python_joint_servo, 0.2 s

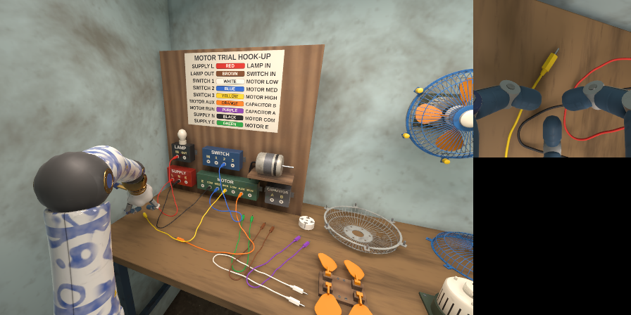R joints -18 5 17 112 3 29 51, 475 298 80, 43 36 -82, 88 -39 29, 22, tips 0 -20 133, 16 9 133, -16 10 133. Torso joints 326. Base. Camera -66 -306 547, 88 35 -33, 37 -93 2
arm.servo_j([-0.320, 0.085, 0.291, 1.950, 0.059, 0.511, 0.893])
arm.gripper.move(0.022)
arm.move_thumb(0.000, -0.020, 0.133)
arm.move_index(0.016, 0.009, 0.133)
arm.move_middle(-0.016, 0.010, 0.133)
torso.move(0.326)
base.move(0.000, 0.000, 0.000)

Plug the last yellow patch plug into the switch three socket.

arm.servo_j([-0.342, 0.126, 0.302, 1.961, 0.040, 0.470, 0.899])
arm.move_thumb(0.000, -0.020, 0.132)
